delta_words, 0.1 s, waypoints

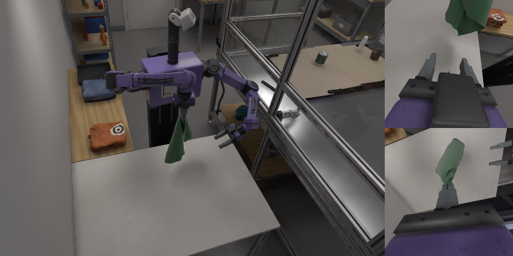R 21 893 988, 0 100 0, 97 0 24, 2. L 234 1134 1049, -82 50 -28, -32 0 95, 61. Base. Camera 1329, 5 70 71, 100 -7 0

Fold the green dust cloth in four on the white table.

R right 1 tipaway 0 close 2 L near 1 cw 1 tipright 1 B500500500
